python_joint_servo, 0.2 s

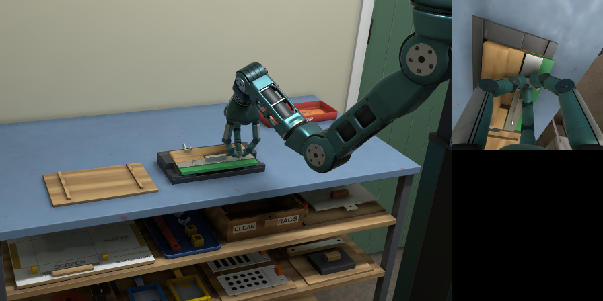R joints 67 30 91 -23 -87 -150, 236 -479 60, 0 0 -100, 23 97 0, 10, tips 0 -12 151, 11 6 151, -14 8 152. Torso joints 648. Base. Camera 921 876 772, -39 -82 -43, -91 40 7
arm.servo_j([1.171, 0.530, 1.581, -0.393, -1.520, -2.613])
arm.gripper.move(0.010)
arm.move_thumb(0.000, -0.012, 0.151)
arm.move_index(0.011, 0.006, 0.151)
arm.move_middle(-0.014, 0.008, 0.152)
torso.move(0.648)
base.move(0.000, 0.000, 0.000)

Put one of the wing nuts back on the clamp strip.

arm.servo_j([1.171, 0.527, 1.577, -0.392, -1.513, -2.610])
arm.gripper.move(0.000)
arm.move_thumb(0.000, -0.006, 0.149)
arm.move_index(0.002, 0.002, 0.146)
arm.move_middle(-0.003, 0.003, 0.146)
